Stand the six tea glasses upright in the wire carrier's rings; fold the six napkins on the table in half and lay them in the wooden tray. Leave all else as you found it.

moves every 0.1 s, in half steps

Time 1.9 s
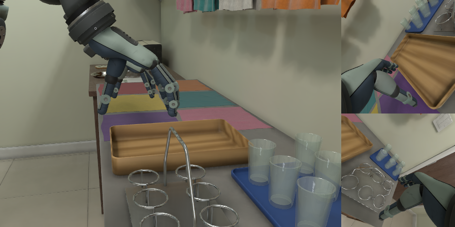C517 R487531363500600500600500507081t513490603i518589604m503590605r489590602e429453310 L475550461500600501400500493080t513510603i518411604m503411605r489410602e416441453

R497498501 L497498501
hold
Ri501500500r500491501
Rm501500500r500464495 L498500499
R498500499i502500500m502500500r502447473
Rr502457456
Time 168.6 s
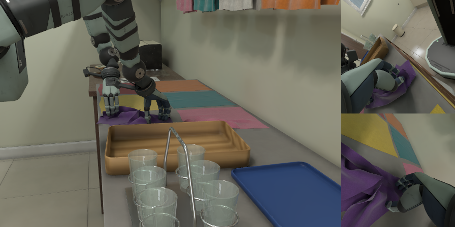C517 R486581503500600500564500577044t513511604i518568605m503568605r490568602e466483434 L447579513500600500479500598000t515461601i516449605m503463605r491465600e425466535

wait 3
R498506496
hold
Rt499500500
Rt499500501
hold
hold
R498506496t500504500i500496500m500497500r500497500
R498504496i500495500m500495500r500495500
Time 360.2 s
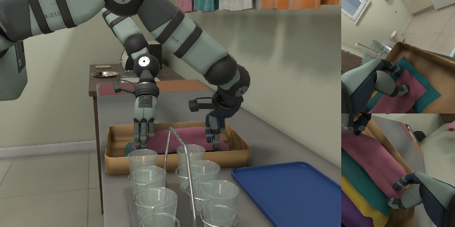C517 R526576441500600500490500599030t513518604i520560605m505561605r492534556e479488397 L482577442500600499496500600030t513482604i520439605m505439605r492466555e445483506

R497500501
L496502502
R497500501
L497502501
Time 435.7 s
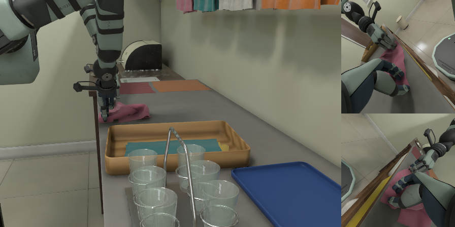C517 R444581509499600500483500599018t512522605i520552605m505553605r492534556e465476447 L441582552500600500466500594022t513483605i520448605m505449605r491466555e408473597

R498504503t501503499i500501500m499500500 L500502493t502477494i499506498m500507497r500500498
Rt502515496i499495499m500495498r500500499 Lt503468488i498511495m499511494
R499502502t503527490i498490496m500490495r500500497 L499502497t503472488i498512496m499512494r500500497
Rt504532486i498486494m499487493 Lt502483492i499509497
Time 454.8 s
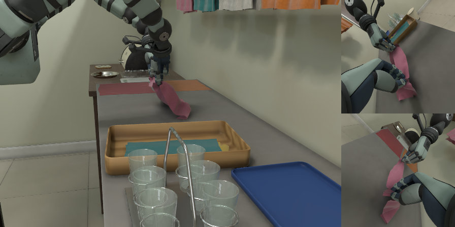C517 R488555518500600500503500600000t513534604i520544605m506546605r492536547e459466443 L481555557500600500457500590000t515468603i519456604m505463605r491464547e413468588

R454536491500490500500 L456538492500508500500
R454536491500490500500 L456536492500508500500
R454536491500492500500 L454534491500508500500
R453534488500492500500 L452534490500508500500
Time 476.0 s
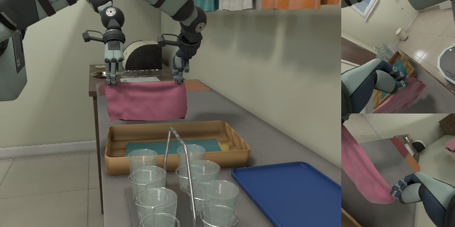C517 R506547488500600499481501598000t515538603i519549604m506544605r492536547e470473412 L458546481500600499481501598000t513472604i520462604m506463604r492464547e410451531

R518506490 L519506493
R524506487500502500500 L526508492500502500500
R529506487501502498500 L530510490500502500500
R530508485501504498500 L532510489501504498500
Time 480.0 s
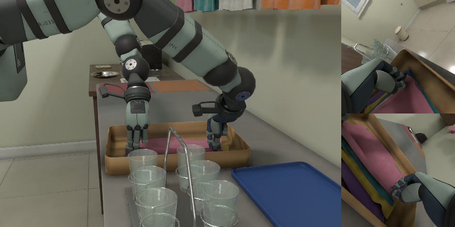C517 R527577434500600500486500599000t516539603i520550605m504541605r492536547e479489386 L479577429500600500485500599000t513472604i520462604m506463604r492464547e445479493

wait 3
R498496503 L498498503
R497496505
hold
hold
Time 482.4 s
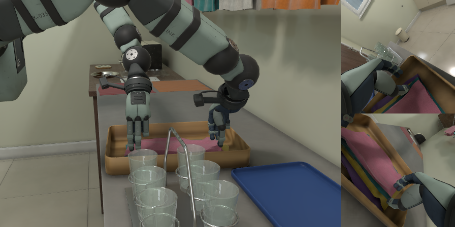C517 R527569430500600500486500599030t513518604i520561606m505561605r492534555e476484382 L480569425500600499486500599030t513483605i520440606m505439605r492466555e444477494

R497462510 L497462510
R495458516 L495458516
R494454525 L494456525
R492456528 L494458529
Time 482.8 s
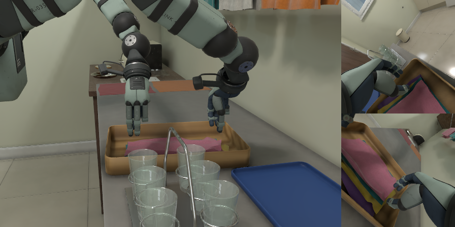C517 R527562432500600500486500599030t513518604i520561606m505561605r492534555e475479383 L479562427500600499486501599030t513483605i520440606m505439605r492466555e441471497

R493472519 L495472520
L498488508502500501500
L498498499
hold
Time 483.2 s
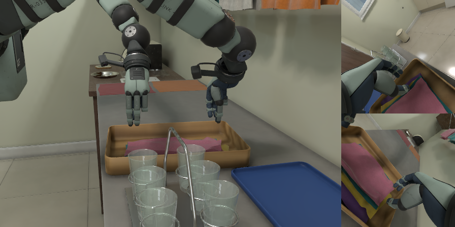C517 R526557435500600500486500599030t513518604i520561606m505561605r492534555e474477384 L479557430499600500486500599030t513483605i520440606m505439605r492466555e440469499

R497498501
hold
hold
R496498502 L498500503
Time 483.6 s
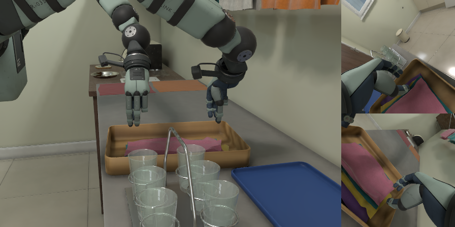C517 R526557435500600500486500599030t513518604i520561606m505561605r492534555e474477384 L479557430499600500486500599030t513483605i520440606m505439605r492466555e440469499

hold
hold
hold
R493498512 L491498511
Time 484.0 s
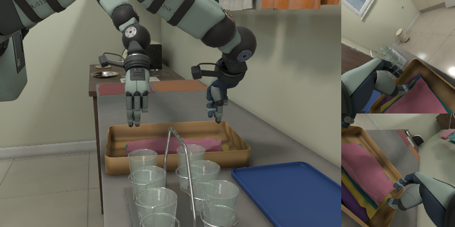C517 R526557436500600500486500599030t513518604i520561606m505561605r492534555e474477384 L479558430499600500486500599030t513483605i520440606m505439605r492466555e440469499

R487498525 L486498522
R481500540500498500500e502502513 L483498536499498497500
R475500548 L478500548
R470502561 L471502560500498500500
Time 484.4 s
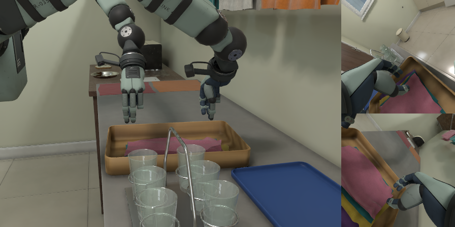C517 R523558443500600500485500599030t513518604i520561606m505561605r492534555e474476386 L476558437500600500485500599030t513483605i520440606m505439605r492466555e438466504

R465500573500498500500 L467502566500496500500
R463502576 L465502573e478488559
R463502576498498499500 L465502573500498500500
R463502576 L465502573500498500500
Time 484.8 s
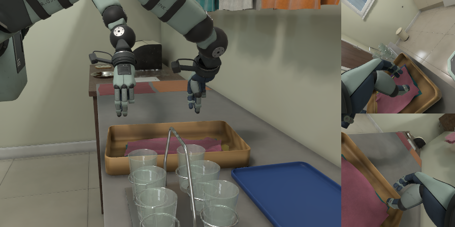C517 R515558460500600499484501599030t513518604i520561606m505561605r492534555e474475395 L468558454500600500483501598030t513483605i520440606m505439605r492466555e433463516

R465504577500498500500 L465504573500498500500
R466508575 L466506571501498498500
R468510576500498500500 L468510572
R470512576 L470514573502498501500
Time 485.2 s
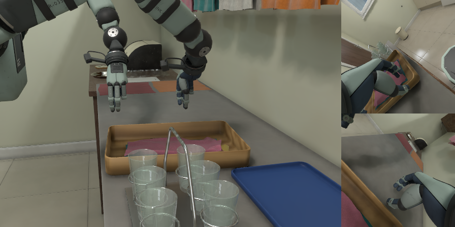C517 R508560477500600499482501598030t513518604i520561606m505561605r492534555e473476406 L461560469501600500482501598030t513483605i520440606m505439605r492466555e426461527

R472516577501498498500 L471518571
R473520575501496498500 L471520571500498500500
R472520572 L472518569
R476516563 L474516562
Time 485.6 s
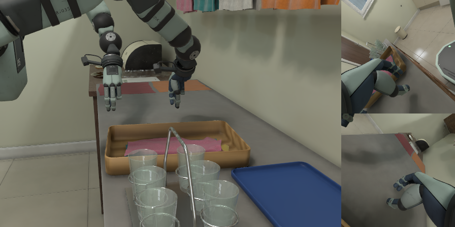C517 R502565493500600499480501598030t513518604i520561606m505561605r492534555e473481417 L454565484501600499480501598030t513483605i520440606m505439605r492466555e419462538

R479512553502498501500 L479514550
R486508538 L485510536502498501500
R489506526 L490506524
R493502512 L493502512
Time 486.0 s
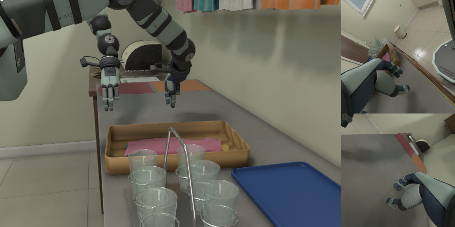C517 R499567501499600500479500598030t513518604i520561606m505561605r492534555e472485424 L451567492500600500479501598030t513483605i520440606m505439605r492466555e415463543

hold
hold
hold
L499500497
hold
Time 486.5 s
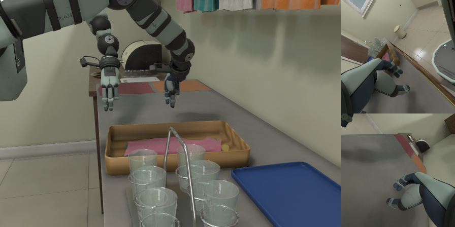C517 R499567501500600500480500598030t513518604i520561606m505561605r492534555e471485425 L451567492500600500480500598030t513483605i520440606m505439605r492466555e414463543

R500500496
R502500492
hold
hold
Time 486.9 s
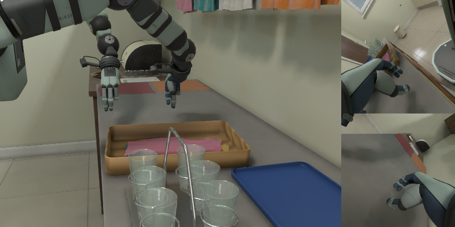C517 R500567501500600500480500598030t513518604i520561606m505561605r492534555e472485424 L451567492500600500480500598030t513483605i520440606m505439605r492466555e414463543

hold
B500501500
B500505500
B501512500
B502519500
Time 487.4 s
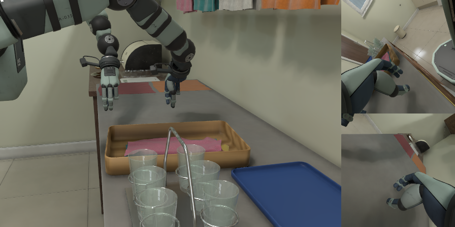C517 R499567502499600500480500598030t513518604i520561606m505561605r492534555e471485426 L451567494500600500480500598030t513483605i520440606m505439605r492466555e414463545

B502526500
B502532500
B503538501
B503544501
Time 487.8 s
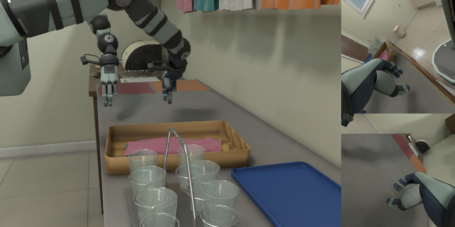C517 R497567513499600500480500598030t513518604i520561606m505561605r492534555e468485440 L448567505500600500480500598030t513483605i520440606m505439605r492466555e411463558

B503549501
B504553500
B504557501
B504560501
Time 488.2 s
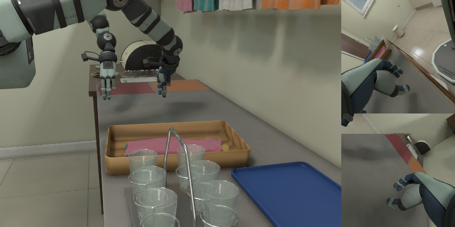C517 R491567538500600500479500598030t513518604i520561606m505561605r492534555e463485462 L443567529500600500479500598030t513483605i520440606m505439605r492466555e406463580

B504563501
B505565501
B505566501
B505567501
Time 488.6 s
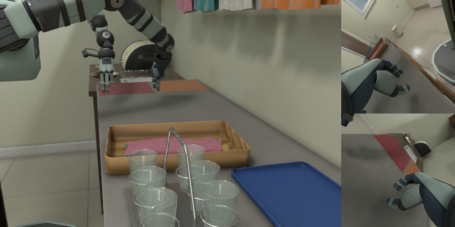C517 R485567566500600500479500598030t513518604i520561606m505561605r492534555e457485489 L436567557500600500479500598030t513483605i520440606m505439605r492466555e399463608

B505567501
B505567501
B504565501
B504563500
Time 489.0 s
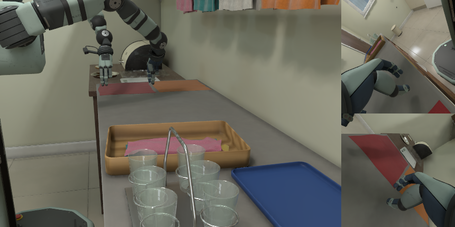C517 R478567595500600500479500598030t513518604i520561606m505561605r492534555e451485518 L430567586500600500479500598030t513483605i520440606m505439605r492466555e392463636

B504560500
B504557501
B504552501
B504548501
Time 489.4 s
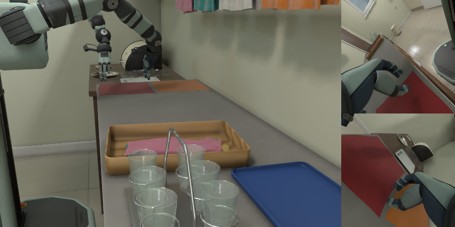C517 R473567619500600500479500598030t513518604i520561606m505561605r492534555e445485542 L424567610500600500479500598030t513483605i520440606m505439605r492466555e387463660

B503543501
B502537500
B502531500
B502525500
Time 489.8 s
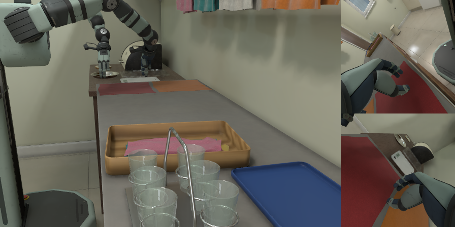C517 R469567635500600500478500598030t513518604i520561606m505561605r492534555e442485558 L420567626500600500478500598030t513483605i520440606m505439605r492466555e383463676

B501519501
B501512500
hold
hold
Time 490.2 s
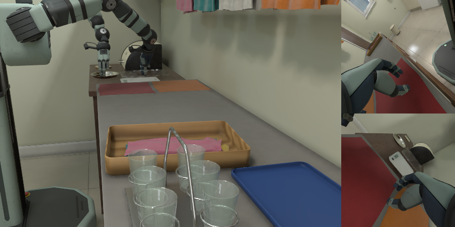C517 R467567641500600500478500598030t513518604i520561606m505561605r492534555e440485564 L419567632500600500478501598030t513483605i520440606m505439605r492466555e382463682

hold
R498504496 L498506496
R498512499 L497514498
R499522497 L499522495
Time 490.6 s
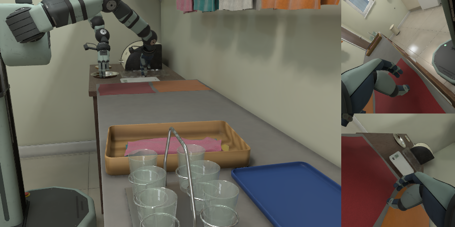C517 R468568640500600500478500598030t513518604i520561606m505561605r492534555e441486564 L419568631500600500478500598030t513483605i520440606m505439605r492466555e383464682

R501528494 L501526491
R502530489 L500528488
R502528489501502498500 L501530487
R501528491 L498530487500502500500
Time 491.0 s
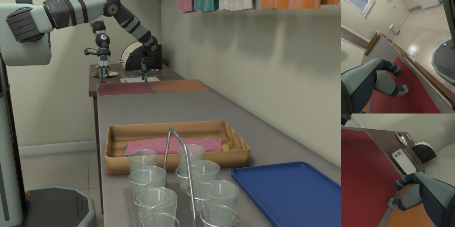C517 R468575639500600500479500598030t513518604i520561606m505561605r492534555e442490564 L419575629500600500478500598030t513483605i520440606m505439605r492466555e388469681

R500528493 L499530490
R500524493 L498524492
R499516495 L500516493
R499506495 L499508495
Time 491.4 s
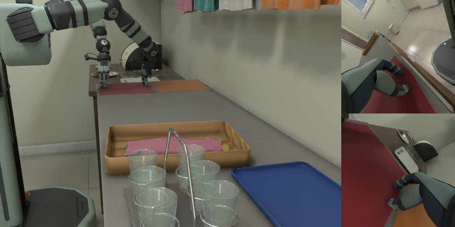C517 R469580638500600500479500598030t513518604i520561606m505561605r492534555e442493564 L419580628500600500479500598030t513483605i520440606m505439605r492466555e392473680

hold
hold
L498498499
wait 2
R498498499 L499498497
R497498501 L500498496
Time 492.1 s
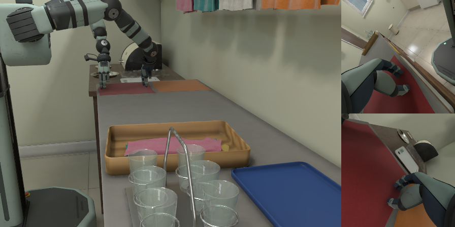C517 R469580638500600500479500598030t513518604i520561606m505561605r492534555e442493564 L419581627500600500479500598030t513483605i520440606m505439605r492466555e392473680

hold
hold
hold
R498500499 L498500499
R498504499 L498504499
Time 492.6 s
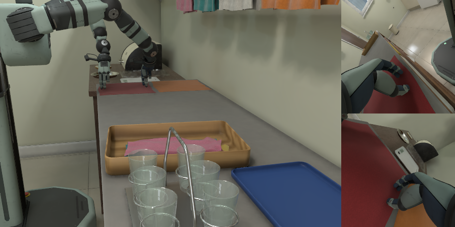C517 R469580638500600500479500598030t513518604i520561606m505561605r492534555e442493564 L419581627500600500479500598030t513483605i520440606m505439605r492466555e393473680

R498506496 L498506499
R499506497 L499506497
R499506497 L499506497
R498508496 L499506497
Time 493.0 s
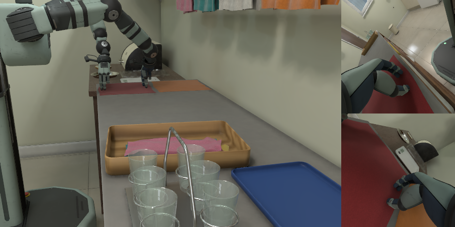C517 R468581638500600501479499598030t513518604i520560605m505561605r492534555e442494565 L419582627500600500479500598031t513483605i520440606m505439605r492466555e393474680

L498508499t500499500
Lt500498500
Li500499500
R499508497 L500506500
Lt500497500
Rt500501500
hold
Li500499500
Ri501501500
Rt500504500i500496500m500497500 Lt500495500i500503500m500504500
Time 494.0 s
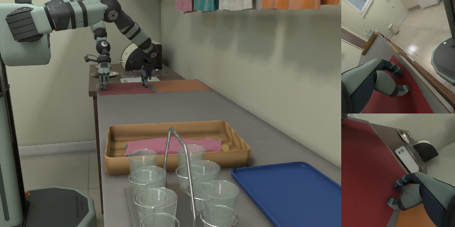C517 R469581638500600501479499598030t513518604i520560605m505561605r492534555e442495565 L419582627500600500479500598031t513483605i520440605m505439605r492466555e394474680

Rt500505500i500495500m500495500 Lt500494500i500505500m500505500
L498504499m500505500
R498508496t500506500i500494500m500495500 Lt500498500i500505500m500505500
Rt500505500i500493500m500495500 Li500505500m500505500
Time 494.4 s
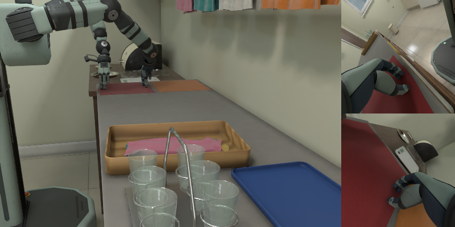C517 R469581639500600501479499598022t513522605i520558606m505555605r492534555e442495565 L419582627500600500479500598024t512482605i520445605m505446605r492466555e393474680

Rt500506499i500498499m500495500 L499506497i500505500m500505500
Rt500505500m500495500 Li500505500m500505500
R498508492t500504500m500495500 Li500506500m500505500
Rt500504500i499499500m500495500 Li500506500m500505500
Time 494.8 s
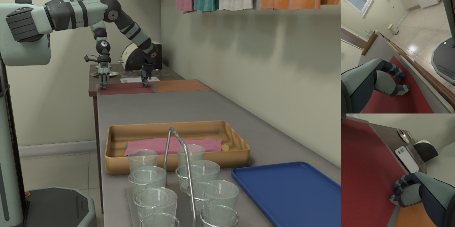C517 R469581638500600501479499598013t513528604i520557605m505549605r492534555e442495565 L419582627500600500479500598019t513483605i520451606m505452606r492466555e394474680

Rt500504500i500501500m500495500 Li500507500m500506500
Rt500504500m500495500 Lt500497499i500507499m500506499
Rt500505500m500495500 L498506503i500503499m500506500
Rt500506500m500494500 Lm500505500
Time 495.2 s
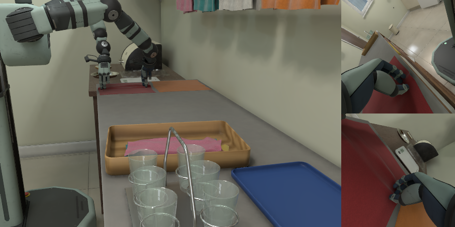C517 R469581638500600501479499598010t513529605i520558605m506545606r492534555e442494565 L420582627500600500479500598011t513481605i521455606m505458605r492466555e394474680

Rt500502499m500494499 Lt500495500i499503499m500500499
Rt500504499m500497499 Lt500490498i498506498m500502498r500500499
Rt500510497i499497500m499495498r500500499 L498508503t501485497i498509497m499504497r500500497
Rt501516495i499494499m499494496r500500497 Lt501485496i498509497m499505497
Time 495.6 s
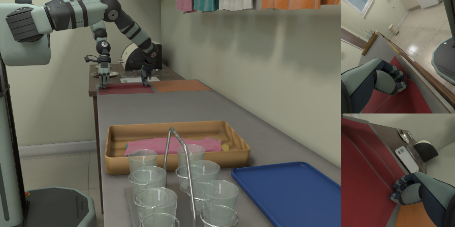C517 R469581638501600501479499598006t513531605i520556605m506543606r492534555e442494565 L420582627500600500479500598000t513471603i519460604m505462603r492466553e394475680

Rt501518494i499493499m499492496 L497506501
Lt501491497i498506498m500503499r500500498
Rr500500498 Lt501490497r500500498
Rt499512495r500500498 L497506501i498506497r500500498
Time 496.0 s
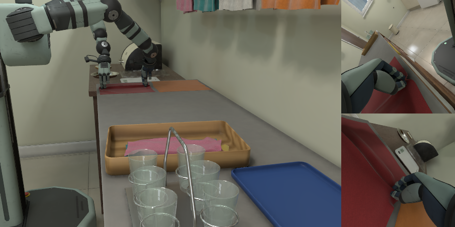C517 R469581638501600501479499598000t515536604i519551604m506542605r492534551e442495565 L420582627500600500479500598000t512471603i519461605m504465602r492466550e394475680

Rm498492496r500500498 Lt502489497i498507497m500503499r500500498
Rt499512495r500500498 Lr500499498
Rr500500498 Lr500499498
Rm499492496r500500498 Lt502489497m500503499
Ri500499499r500501498 L498508499r500499499
R500508496 Li498508497r500499499
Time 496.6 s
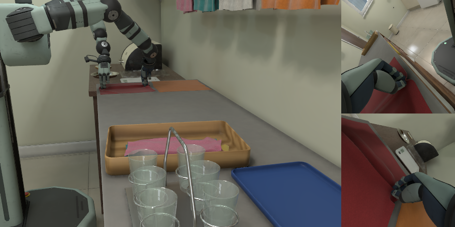C517 R468582638500600501479499598000t516539603i519551604m504541605r492535548e442495565 L419582627500600500479500598000t512470603i519461605m505466603r492465548e394475680

L497506501
R500508496m500493497r500501499 Lr500499499
Lt502488496
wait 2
R499502495 L500500500
R499494495 L498492499
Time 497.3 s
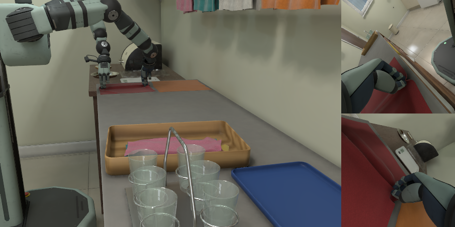C517 R468582638500600501479499598000t516540603i519551604m505541605r492536547e442495565 L420582627500600500479500598000t512470604i518461604m505466603r492464547e394474680

R498482496 L498480499
R497468498 L497468498
R497458498 L497458498
R498452496 L498454499
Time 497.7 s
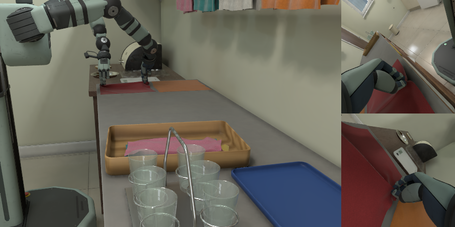C517 R468577638500600500479500598000t516540602i519552604m505540605r492536547e442490564 L419577627500600500479500598000t512470604i518461604m505466603r492464547e390469680

R499450497 L498452499502500501500
R500450500499500502500 L498450499
R498452499 L499450497
R498450499 L499452497
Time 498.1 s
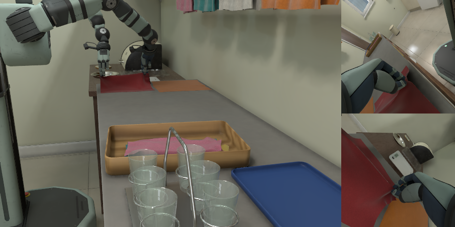C517 R469567638500600500479500598000t517540602i519552604m505540604r492536547e440483562 L420567627500600500479500598000t512470604i518461604m505466603r492464547e383462679

R497450498 L498452499
R498450499 L498450499
R498452499 L498450499
R498452499 L498452499
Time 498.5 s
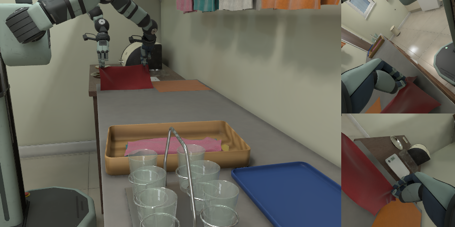C517 R469555638500600500479500598000t517540602i519552604m505539604r492536547e438477561 L420555627500600500479500598000t512470604i518461604m505466603r492464547e376456678

R499458497 L499458497
R499464497 L498466496
R499474497 L499474497
R498482499 L499482497
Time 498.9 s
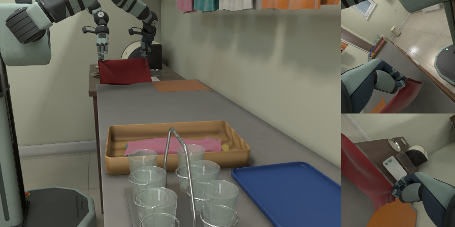C517 R469548638500600500479500598000t517541602i519552604m505539604r492536547e437474560 L420547627500600500479500598000t512470604i518461604m505466603r492464547e370452677

R498490499 L498490499
hold
hold
hold
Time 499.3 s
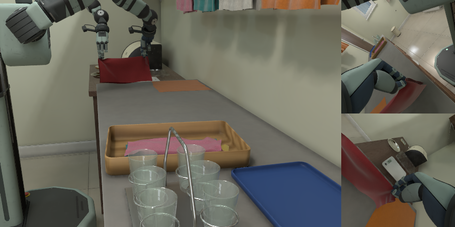C517 R469546638500600500479500598000t517541602i519552604m505539604r492536547e437473560 L420546627500600500479500598000t512470604i518461604m505466603r492464547e370452677

hold
hold
hold
hold
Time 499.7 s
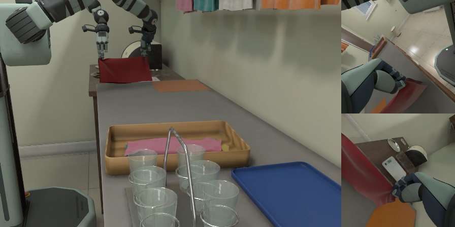C517 R469546638500600500479500598000t517541602i519552604m505539604r492536547e437473560 L420546627500600500479500598000t512470604i518461604m505466603r492464547e370452677

hold
hold
hold
L499498497
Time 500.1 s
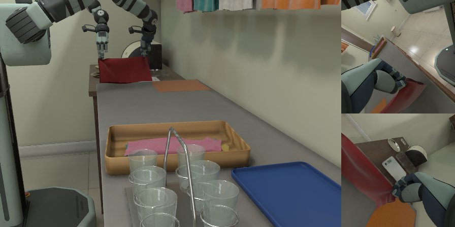C517 R469547638500600500479500598000t517541602i519552604m505539604r492536547e437473560 L420546627500600500479500598000t512470604i518461604m505466603r492464547e370452677

hold
B500494500
B499486500
B498478500
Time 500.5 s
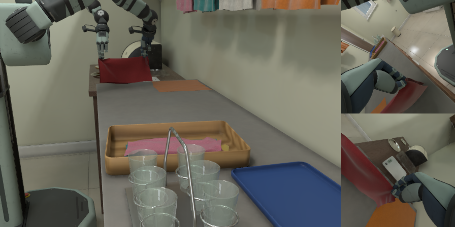C517 R469547637500600499479501598000t517541602i519552604m505539604r492536547e437473557 L420546626500600500479500598000t512470604i518461604m505466603r492464547e370452675

R500496488 B497470500
B497462500
B496456500
B496450500
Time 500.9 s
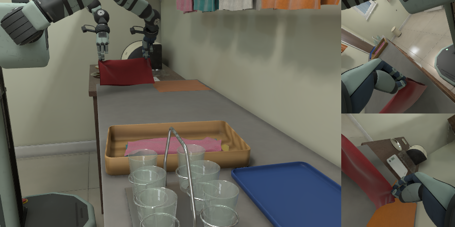C517 R473546621500600500479500598000t517541602i519552604m505539604r492536547e441473542 L424546609500600500479500598000t512470604i518461604m505466603r492464547e374452659

B495445501
B495440501
B495436500
B495433500
